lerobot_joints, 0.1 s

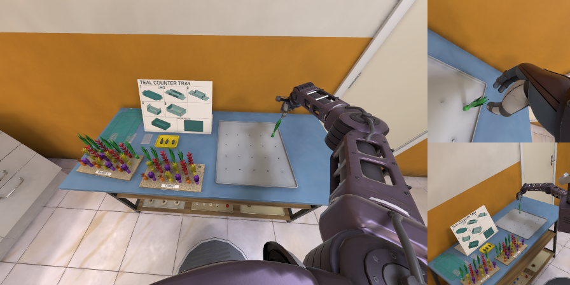R joints 80 51 -91 43 74 -46 31, 627 -485 179, 0 0 -100, 87 -50 0, 28, tips 13 19 104, 20 59 105, 5 60 106, -8 34 55, -18 33 50. Torso joints 730. Base. Head -12 50. Camera 127 -19 647, 63 -13 -77, -20 -98 0
{"j1.pos": 80.5, "j2.pos": 50.7, "j3.pos": -91.4, "j4.pos": 43.2, "j5.pos": 73.6, "j6.pos": -46.2, "j7.pos": 31.4, "grip.pos": 34, "thumb_x.pos": 13.0, "thumb_y.pos": 19.1, "thumb_z.pos": 104.4, "index_x.pos": 20.1, "index_y.pos": 59.4, "index_z.pos": 105.5, "middle_x.pos": 4.9, "middle_y.pos": 59.6, "middle_z.pos": 105.8, "ring_x.pos": -8.2, "ring_y.pos": 33.5, "ring_z.pos": 55.5, "little_x.pos": -18.1, "little_y.pos": 33.0, "little_z.pos": 49.6, "t1.pos": 730.2, "forward.pos": 0.0, "left.pos": 0.0, "turn_left.pos": 0.0, "pan.pos": -11.6, "tilt.pos": 50.0}

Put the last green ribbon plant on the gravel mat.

{"j1.pos": 79.5, "j2.pos": 50.3, "j3.pos": -91.4, "j4.pos": 42.7, "j5.pos": 73.5, "j6.pos": -45.2, "j7.pos": 31.7, "grip.pos": 35, "thumb_x.pos": 13.1, "thumb_y.pos": 19.6, "thumb_z.pos": 104.8, "index_x.pos": 20.1, "index_y.pos": 59.8, "index_z.pos": 105.5, "middle_x.pos": 4.9, "middle_y.pos": 59.6, "middle_z.pos": 105.8, "ring_x.pos": -8.2, "ring_y.pos": 33.5, "ring_z.pos": 54.9, "little_x.pos": -18.0, "little_y.pos": 33.0, "little_z.pos": 49.6, "t1.pos": 730.1, "forward.pos": 0.0, "left.pos": 0.0, "turn_left.pos": 0.0, "pan.pos": -11.6, "tilt.pos": 50.0}
